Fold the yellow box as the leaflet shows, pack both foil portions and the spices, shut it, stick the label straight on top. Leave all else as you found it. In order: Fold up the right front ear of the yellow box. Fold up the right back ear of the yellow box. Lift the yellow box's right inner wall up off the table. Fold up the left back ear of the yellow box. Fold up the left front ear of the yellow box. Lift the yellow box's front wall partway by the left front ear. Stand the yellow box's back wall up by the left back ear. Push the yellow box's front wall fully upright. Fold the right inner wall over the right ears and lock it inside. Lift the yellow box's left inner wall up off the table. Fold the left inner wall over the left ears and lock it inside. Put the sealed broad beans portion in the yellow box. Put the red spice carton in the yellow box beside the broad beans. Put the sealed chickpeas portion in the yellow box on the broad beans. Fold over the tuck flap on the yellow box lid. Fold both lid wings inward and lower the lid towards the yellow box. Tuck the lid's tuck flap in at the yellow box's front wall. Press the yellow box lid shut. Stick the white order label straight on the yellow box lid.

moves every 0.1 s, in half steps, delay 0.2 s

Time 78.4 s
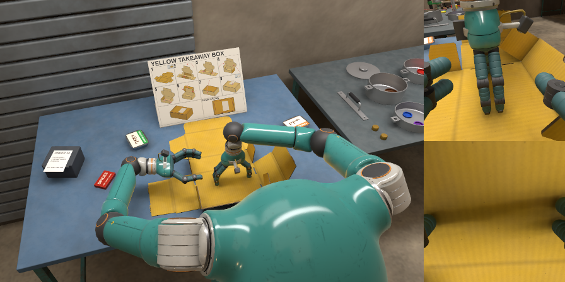C543 R516757471500600501402500481112t500435646i512564646m488564646e589698453 L483730465599511509508511401079t500548646i512452647m488452647e427712386

L489504610454468495500
L492534587462474494500
Rt500507501 L494564554474482495500
L496582525482490497500
L498580509488496499500
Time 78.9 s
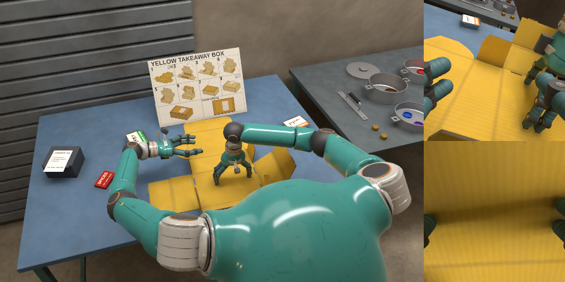C543 R516757471500600501402500481112t500435646i512564647m488564647e589698453 L481732490594516529532473409079t500548646i512452647m488452647e434706400

L503554492
L506514479501500498500
L503484470505500496500
L503464467508502496500
L505460461508502496500m500505501
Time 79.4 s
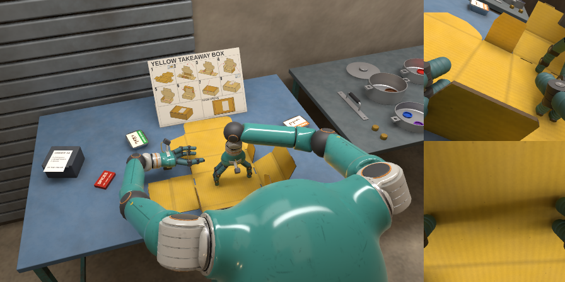C543 R516757471499600501402500480113t500435646i512564647m488564647e589698453 L481744489594516531535468412081t500548646i512452647m488449646e441710403

Rm500499500 L508462456508502496500m500508501
Ri500500501 L509470452506502495500m500509501
L509478446508504493500m500511501
Rt500507502 L509486442508504493500m500511501
L509494442505504494500m500511501
